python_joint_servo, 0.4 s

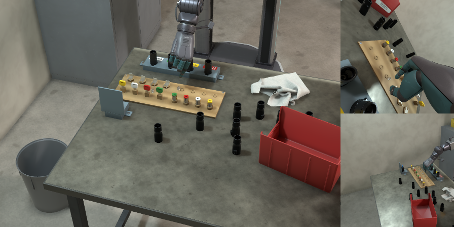R joints 0 77 162 -2 -37 -21, 791 2 61, 8 -24 -97, 96 29 0, 8, tips 15 29 122, 15 66 122, 7 37 87, -9 31 78, -18 32 70. Torso joints 676. Base. Camera 2237 465 1192, -71 -25 -66, -31 95 -3
arm.servo_j([-0.004, 1.336, 0.162, -0.028, -0.648, -0.364])
arm.gripper.move(0.008)
arm.move_thumb(0.015, 0.029, 0.122)
arm.move_index(0.015, 0.066, 0.122)
arm.move_middle(0.007, 0.037, 0.087)
arm.move_ring(-0.009, 0.031, 0.078)
arm.move_little(-0.018, 0.032, 0.070)
torso.move(0.676)
base.move(0.000, 0.000, 0.000)

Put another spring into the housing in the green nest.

arm.servo_j([-0.027, 1.307, 0.195, -0.200, -0.633, -0.115])
arm.gripper.move(0.007)
arm.move_thumb(0.014, 0.029, 0.122)
arm.move_ring(-0.009, 0.031, 0.077)
arm.move_little(-0.017, 0.033, 0.071)
